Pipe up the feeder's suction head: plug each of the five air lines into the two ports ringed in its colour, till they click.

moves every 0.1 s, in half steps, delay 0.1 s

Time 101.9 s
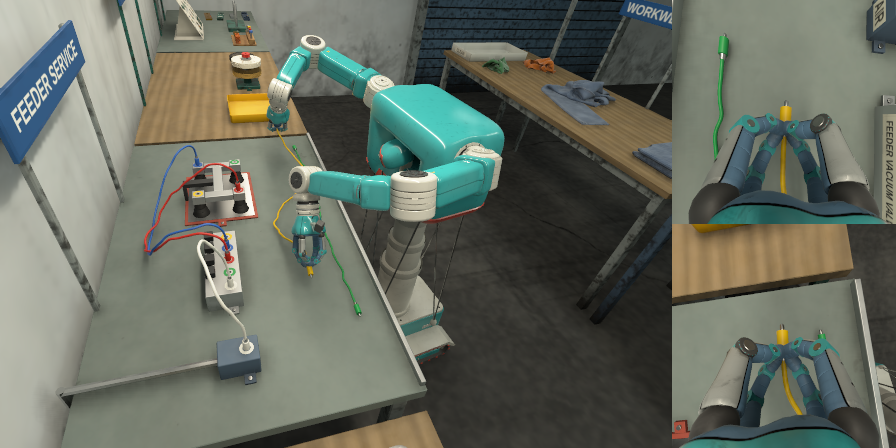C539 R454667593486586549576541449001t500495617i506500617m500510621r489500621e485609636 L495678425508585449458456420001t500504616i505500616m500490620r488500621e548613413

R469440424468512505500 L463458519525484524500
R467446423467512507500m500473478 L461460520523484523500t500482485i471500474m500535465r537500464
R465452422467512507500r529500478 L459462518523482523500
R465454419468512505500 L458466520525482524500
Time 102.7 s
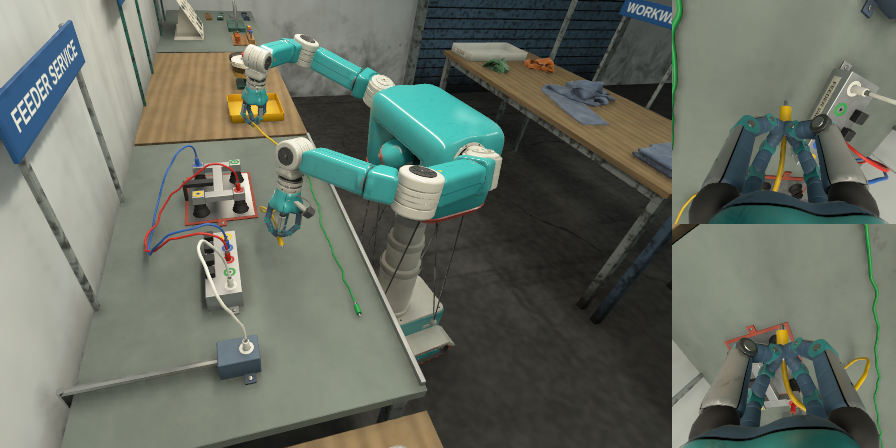C539 R439647556485599504562513423001t500495617i506500617m500510621r489500621e478605621 L476663435484597483494482402000t500504617i505500617m500491621r489500621e550611412

R461476414468512505500i478500484 L453476520523482523500
R459480413468512505500 L452478521523482523500
R460484411467512507500 L451482523523484523500
R463490411467512507500t500512491i477500482m500471476r531500476 L451484523525484524500
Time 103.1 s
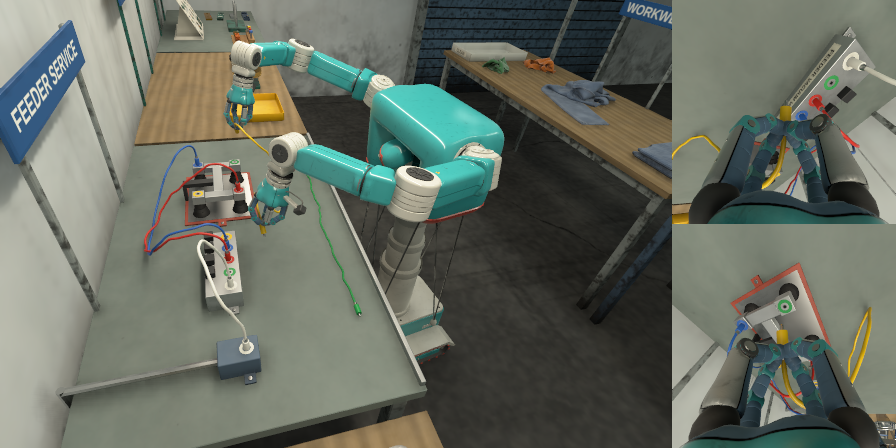C539 R430642535481596481554495416001t500495617i505500618m500510621r489500621e474606610 L464658439469595497509500400000t500504617i505500617m500491621r489500621e548612413

R463496411468512505500t500515488i473500477m500468471r534500471 L451486523525484524500
R460502411470512506500t500518486i471500473m500465466r537500466 L450492522523484523500
R460512411468512508500t500519484i469500470m500463463r538500463 L448498523523482523500
R461522414467512507500m500463462 L451506523525482524500
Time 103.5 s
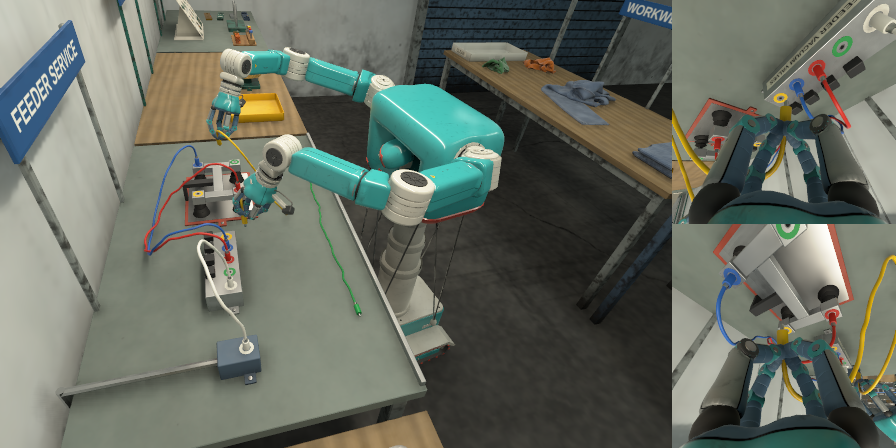C539 R423642517476590463548478415000t500496617i505500618m500509621r489500621e472610598 L454656444454589508518518403000t500504617i505500617m500491621r489500621e546616414

R463534418467512507500 L455518521524484525500
R465546422467512507500 L462532518522484524500
R471556435470512506500 L472540513522484522500e502534494
R474562449471510505500 L483544508522484522500e512538486
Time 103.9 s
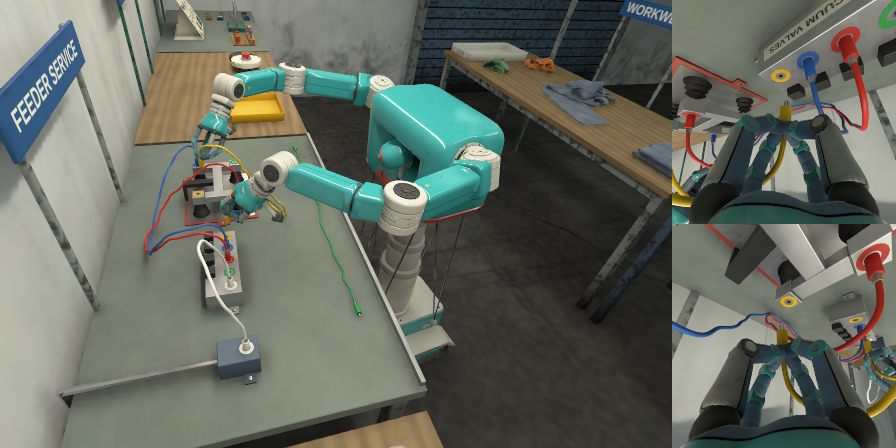C539 R414649498468577445541459419000t500496617i505500618m500509621r489500621e470619588 L443661449438577516525539412000t500504617i505500617m500491621r489500621e544623415

R483550467478508505500 L494534506516488515500
R492534480489504502500t500516487i472500475m500466468r535500468 L501524503509494508500
R498516492t500512492i477500483m500471477r530500477 L502510501
R501504498499500502500
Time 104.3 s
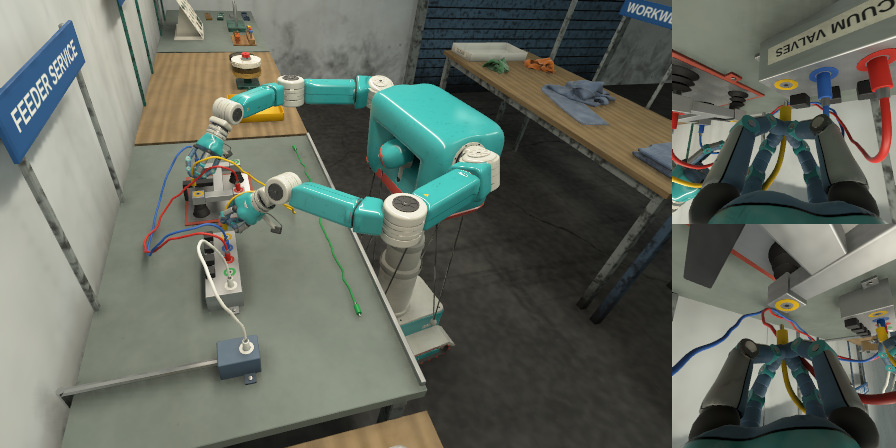C539 R409661489463567435538447424000t500496617i505500618m500509622r489500621e470629585 L440669450428567519528553420000t500504617i505500617m500491621r489500621e546630413

R502498501m500471476
Ri477500481
Rt500513491i476500481r531500476
hold
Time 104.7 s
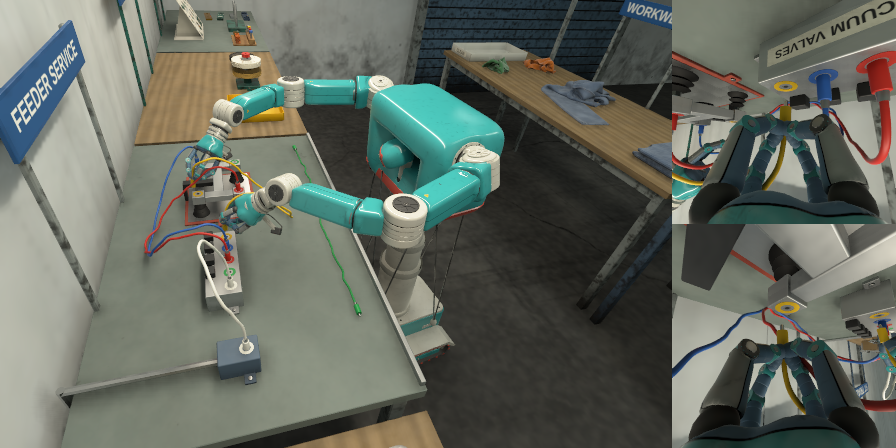C539 R409661489463566435538447424000t500496618i505500619m500509622r489500622e470629584 L440669450428567519528553420000t500504617i505500617m500491621r489500621e546630413

Rm500470476
Lt500482485
Rt500513490
Rm500470475
